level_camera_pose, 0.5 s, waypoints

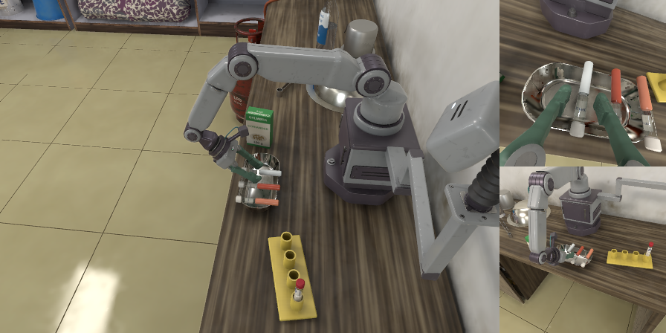R 2 765 699, 75 65 -9, -12 0 -99, 38. Camera 1615, -2 73 68, 100 2 0
R501691425575565491488500401038

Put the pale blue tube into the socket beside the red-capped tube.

R500692425575565491488500401010
